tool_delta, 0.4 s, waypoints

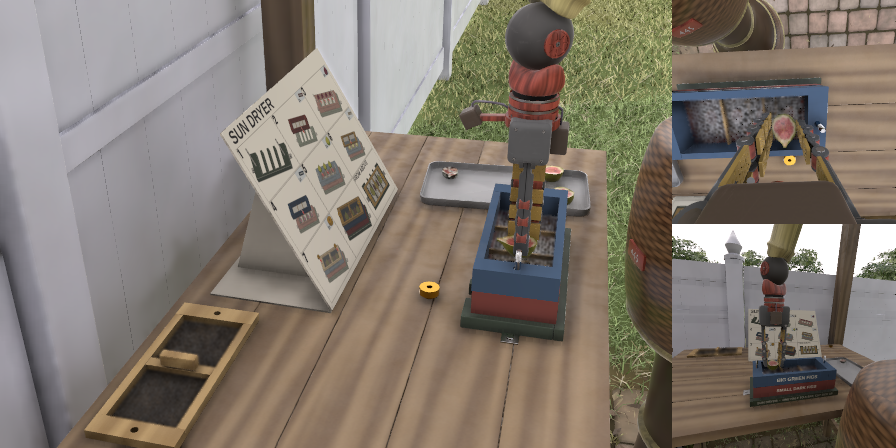R 248 553 1010, 1 100 0, -27 0 -96, 36. Camera 672, -1 47 88, 100 2 0

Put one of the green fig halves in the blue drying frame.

R499498522500500500505
